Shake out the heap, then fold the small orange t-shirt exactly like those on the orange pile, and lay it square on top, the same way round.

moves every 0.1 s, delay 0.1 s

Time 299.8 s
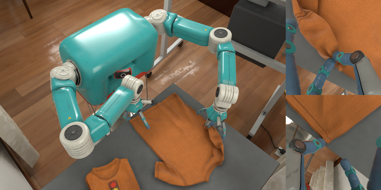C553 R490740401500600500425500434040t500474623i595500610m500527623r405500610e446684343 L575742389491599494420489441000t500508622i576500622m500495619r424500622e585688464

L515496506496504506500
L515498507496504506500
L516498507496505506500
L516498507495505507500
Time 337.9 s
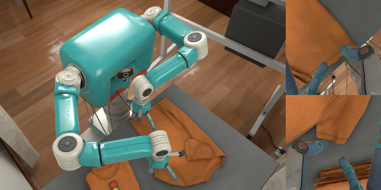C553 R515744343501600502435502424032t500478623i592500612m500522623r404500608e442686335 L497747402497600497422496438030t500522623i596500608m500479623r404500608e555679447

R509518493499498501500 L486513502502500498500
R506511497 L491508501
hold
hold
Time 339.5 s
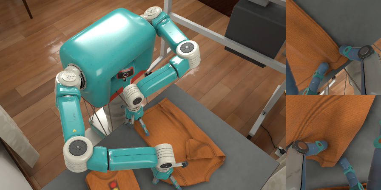C553 R518759338500600501437500422032t500478623i592500612m500522623r404500608e446693335 L490759403500600500422500438030t500522623i596500608m500479623r404500608e548687442

R499502500
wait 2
L500500500
Rt500504501m500494500 Lt500495500m500504500
hold
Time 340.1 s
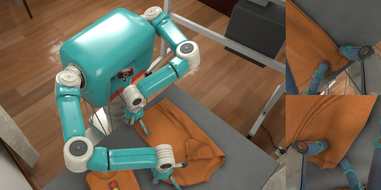C553 R518760338500600501437501422031t500478623i592500612m500522623r404500608e446694335 L490760403500600500422500438029t500522623i596500608m500479623r404500608e548688442

Rt500505500m500494500 Lt500495500
Rt500507499m500494499 Lt500495500m500505500
Rt500502499m500494499 Lt500495500
Rm500494500 Lt500495500m500505500
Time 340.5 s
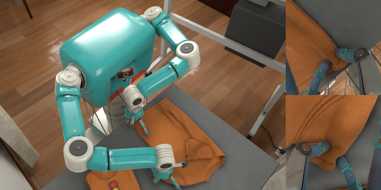C553 R518759338501600501437501422020t500482624i592500612m500515623r404500608e446694335 L491760403500600500422500438019t500515623i596500608m500482623r404500608e548688442

Rm500495500 Lt500495500m500505500
Rm500495500 Lt500495500m500505500
Rm500494500 Lt500495500m500506500
Rm500495500 Lt500495500m500501500
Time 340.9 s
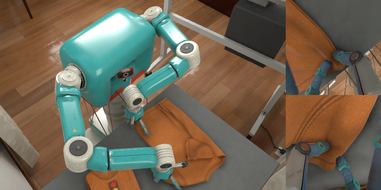C553 R518760338500600501437501422015t500481623i592500612m500509623r404500608e446694335 L491760403500600500422500438010t500509623i596500608m500485624r404500608e548688442

Rm500494501 Lt500495500
Rm500493501 Lt500495500m500500499
Rm500492500 Lt500494499
Rt500507497i503500497m500489492r501500501 Lt500496498m500506498
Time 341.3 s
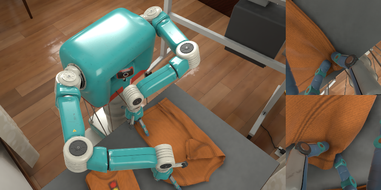C553 R518759337500600500437501422009t500481623i592500612m500503626r404500608e446694335 L490760403500600500422500438006t500504624i596500608m500484624r404500608e548687442

Rt500513494i501500500m500482485r504500503 Lt500491494i497500503m500516493r502500502
Rt500516492i498500502m500479482r506500505 Lt500487490i495500504m500523487r505500504
R499500500i496500503r505500504 Lt500486490i495500504m500523486r507500505
Ri495500504r505500504 Li495500504r505500504
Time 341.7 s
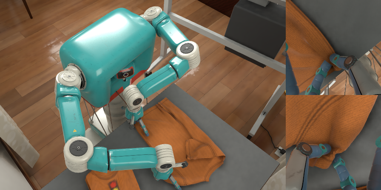C553 R518760338500600501437501422000t500486621i591500613m500499622r408500612e446694335 L490760403500600500422500438000t500501622i593500611m500488622r407500611e548688442

Ri495500504r505500504 Li495500504r505500504
Ri496500503r506500504 Li495500504r506500504
Rr505500504 Li494500504
Li494500504r506500504
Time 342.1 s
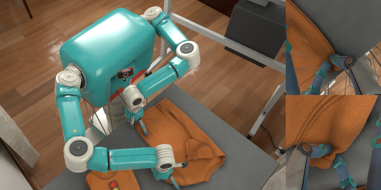C553 R518760338500600501437501422000t500486621i586500617m500499622r414500617e446694335 L490760403500600500422500438000t500501622i587500616m500488622r414500616e548688442

Rr503500502 Li495500503r506500503
Rr501500501 Li495500503r506500503
R499499500
Lr504500502
Rr499500499 Li498500501
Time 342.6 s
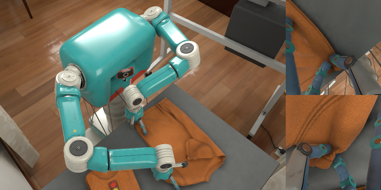C553 R518760338500600501437501422000t500486621i585500617m500499622r416500618e446694335 L490760403500600500422500438000t500501622i580500620m500488622r422500621e548688442

R499499500499500500500
hold
Rr502500501 Li499500500
Rr504500502
Li498500501
Rr503500502 Li497500501
Rr503500502
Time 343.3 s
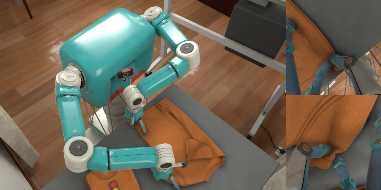C553 R518760338500600500437500422000t500486621i585500617m500499622r419500620e446694335 L490760403500600500422500438000t500501622i578500621m500488622r424500622e548688442

hold
R500496500r501500500 L499498501499500501500
R501490501r499500499 L500494501498500502500
R503484503500501500500r500500499 L501491502498500503500
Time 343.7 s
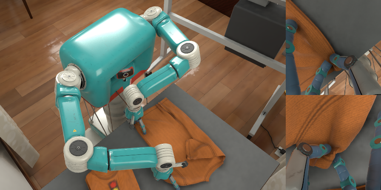C553 R518759338500600500437500422000t500486621i585500617m500499622r422500621e446694335 L490760403499600499422499438000t500501622i575500622m500488622r424500622e549688442

R504482505r502500501 L502490503498500503500
R505483505500501500500r503500501 L502490503497500503500
R506483505 L502490503497500503500
R506483506500501500500 L503491503497500504500
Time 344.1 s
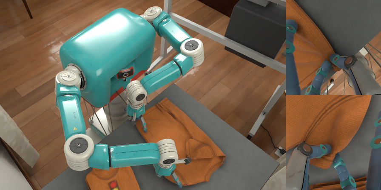C553 R520752339500600500436500423000t500486621i585500617m500499622r424500621e448691336 L491756404494600495422493438000t500501622i575500622m500488622r424500622e553686444

R507483506500501500500 L504492504497500504500
R508484507500501500500 L504493505497500504500
R509485507500502500500 L504493505497500504500
R511485508500502500500 L505494505497500504500
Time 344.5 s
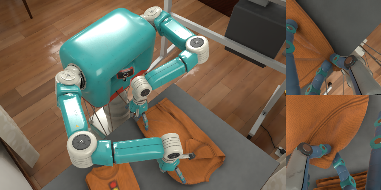C553 R524746342500600500435500424000t500486621i585500617m500499622r425500622e451688337 L493753406488599491422485439000t500501622i575500622m500488622r424500622e558685448

R512485510500502500500 L506495505496500504500
R514486511 L507495506496500504500
R515487512500502500500 L507495507497501504500
R516488513 L507497506497501505500
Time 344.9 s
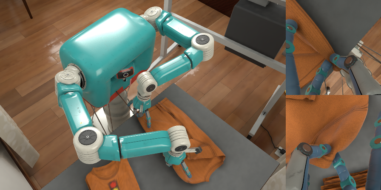C553 R530740346500600500433500426000t500486621i585500617m500499622r425500622e456685340 L496751408482597486424477440000t500501622i575500622m500488622r424500622e565686452

R516490514500502500500 L507498506496500505500
R516494514499502500500 L506499506496500504500
R517497513499502500500 L506499506496500504500
R517499513499502501500 L506499506496500505500
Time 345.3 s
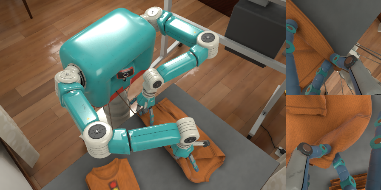C553 R537737351500600500431499428000t500486621i585500617m500499622r425500622e464684344 L499751410475595481425469442000t500501622i575500622m500488622r424500622e571688458

R517501513499503501500 L506500506496500505500
R517501514498503501500 L506500506497500504500
R517502514498502501500 L505500506497500504500
R516502513499502501500 L505500505496500504500
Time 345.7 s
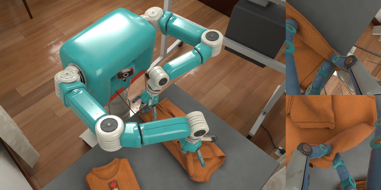C553 R545738357498600498428497431000t500486621i585500617m500499622r425500622e472684350 L501751412469592476428461443000t500501622i575500622m500488622r424500622e577691464

R515503512499502501500 L506500505496500504500
R514504511498502501500 L506500505497500504500
R513505511498502501500 L505501506497500504500
R512506510499502501500 L505502505497500504500
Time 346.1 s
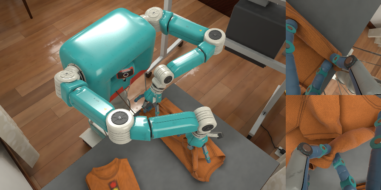C553 R552740362496600496426494433000t500486621i585500617m500499623r425500622e480686357 L504752414463588471431453445000t500501622i575500622m500488622r424500622e581694470

R511508509499502501500 L505503505497500504500
R511510509498502501500 L505503505497500503500
R510510509 L504503505497500503500
R509510508499501501500 L504503504497500503500
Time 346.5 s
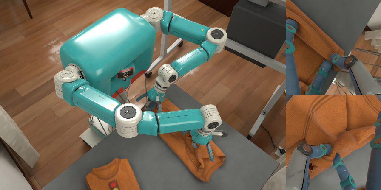C553 R557744365493600494424491436000t500486621i585500617m500499623r425500622e487688364 L506753416458585467433447448000t500501623i575500622m500488622r424500622e585698476

R508511507499502501500 L504504503498500503500
R506508506 L503503503498500502500
L501500502499500501500
L499499501
